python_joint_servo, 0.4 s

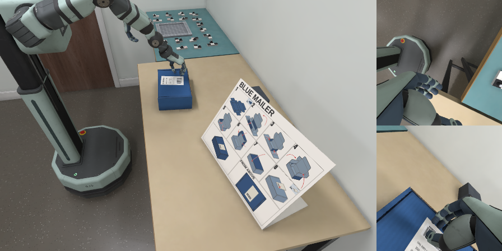R joints 116 4 26 85 27 6 5, 618 -126 891, -1 7 -100, 98 -18 -3, 14, tips 13 27 103, 17 52 104, 3 55 105, -10 56 102. L joints 123 69 46 124 52 2 129, 450 275 921, 78 -31 -55, 58 0 82, 60, tips 12 -3 105, 18 -76 105, 3 -75 106, -11 -76 102. Torso joints 747. Base. Camera 468 -1111 1511, 14 69 -71, 98 -20 1
right.servo_j([2.025, 0.075, 0.446, 1.484, 0.477, 0.097, 0.079])
right.gripper.move(0.014)
right.move_thumb(0.013, 0.027, 0.103)
right.move_index(0.017, 0.052, 0.104)
right.move_middle(0.003, 0.055, 0.105)
right.move_ring(-0.010, 0.056, 0.102)
left.servo_j([2.147, 1.200, 0.806, 2.170, 0.906, 0.028, 2.244])
left.gripper.move(0.060)
left.move_thumb(0.012, -0.003, 0.105)
left.move_index(0.018, -0.076, 0.105)
left.move_middle(0.003, -0.075, 0.106)
left.move_ring(-0.011, -0.076, 0.102)
torso.move(0.747)
base.move(0.000, 0.000, 0.000)

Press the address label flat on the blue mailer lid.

right.servo_j([1.951, 0.063, 0.433, 1.434, 0.450, 0.125, 0.075])
right.gripper.move(0.020)
right.move_thumb(0.013, 0.023, 0.104)
right.move_index(0.017, 0.056, 0.105)
right.move_middle(0.003, 0.056, 0.105)
right.move_ring(-0.010, 0.056, 0.103)
left.move_index(0.018, -0.075, 0.105)
left.move_middle(0.004, -0.076, 0.106)
